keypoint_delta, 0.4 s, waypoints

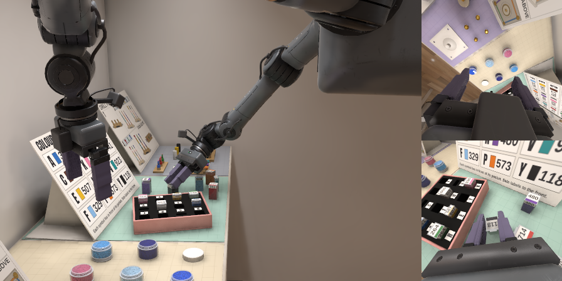R -129 477 1393, -64 60 -48, -60 0 80, 27. L -226 268 792, 1 98 20, -69 -14 72, 94. Base. Camera 533, 0 24 97, 100 1 0

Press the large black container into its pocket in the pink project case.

R500490498491500511503500498 L500500500 B500500500
